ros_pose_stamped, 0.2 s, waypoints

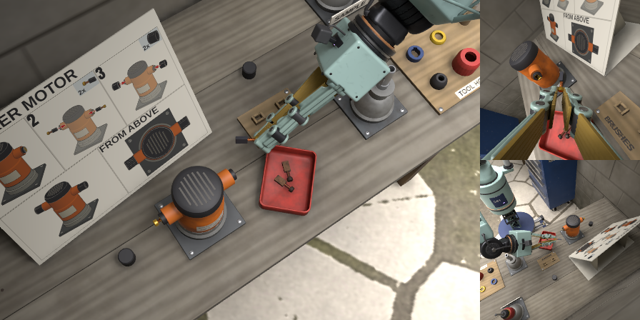R 816 202 126, -3 79 -61, 67 -44 -60, 10. Base. Camera 536 493 1059, 27 -22 -94, -55 -83 4
pose: {position: {x: 0.8161, y: 0.2017, z: 0.1258}, orientation: {x: -0.836, y: -0.327, z: -0.145, w: 0.416}}
gripper: {position: 0.0103}
base: {forward: 0.0000, left: 0.0000, turn_left: 0.000}

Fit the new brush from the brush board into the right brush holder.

pose: {position: {x: 0.8055, y: 0.2069, z: 0.1279}, orientation: {x: -0.782, y: -0.461, z: -0.142, w: 0.395}}
gripper: {position: 0.0000}
base: {forward: 0.0000, left: 0.0001, turn_left: 0.000}
